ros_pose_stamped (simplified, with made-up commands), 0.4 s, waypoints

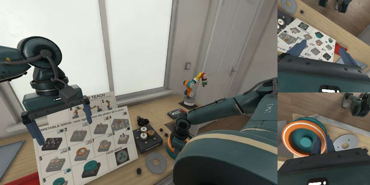R 238 -473 54, 0 0 -100, -25 97 0, 18. L 412 -65 356, 0 0 -100, 0 100 0, 110. Base. Camera 98 -62 575, 68 -62 -40, -67 -74 0
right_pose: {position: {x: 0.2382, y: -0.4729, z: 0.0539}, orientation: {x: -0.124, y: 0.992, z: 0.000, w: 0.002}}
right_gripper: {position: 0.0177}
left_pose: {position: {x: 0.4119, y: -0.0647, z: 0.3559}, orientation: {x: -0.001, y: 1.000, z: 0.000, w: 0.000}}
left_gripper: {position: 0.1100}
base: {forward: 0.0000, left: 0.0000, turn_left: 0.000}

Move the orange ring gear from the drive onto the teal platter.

right_pose: {position: {x: 0.2383, y: -0.4729, z: 0.0468}, orientation: {x: -0.124, y: 0.992, z: -0.006, w: 0.002}}
right_gripper: {position: 0.0099}
left_pose: {position: {x: 0.4118, y: -0.0647, z: 0.3559}, orientation: {x: -0.001, y: 1.000, z: 0.000, w: 0.000}}
